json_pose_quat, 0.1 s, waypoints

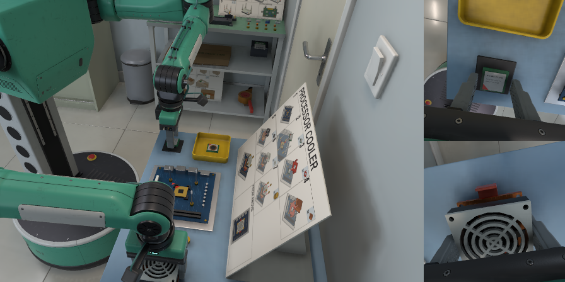R 711 -413 26, 0 -1 -100, -97 -26 0, 82. L 540 -28 33, 0 -1 -100, 25 -97 1, 48. Camera 909 -684 675, -26 71 -66, 93 37 4
{"right": {"position": [0.711, -0.413, 0.026], "rotation": [0.002, 0.793, -0.609, 0.004], "gripper": 0.082}, "left": {"position": [0.540, -0.028, 0.033], "rotation": [0.003, 0.992, 0.128, -0.001], "gripper": 0.048}}

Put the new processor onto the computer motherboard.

{"right": {"position": [0.711, -0.413, 0.028], "rotation": [0.000, 0.796, -0.605, 0.007], "gripper": 0.070}, "left": {"position": [0.540, -0.027, 0.025], "rotation": [0.005, 0.991, 0.132, -0.002]}}
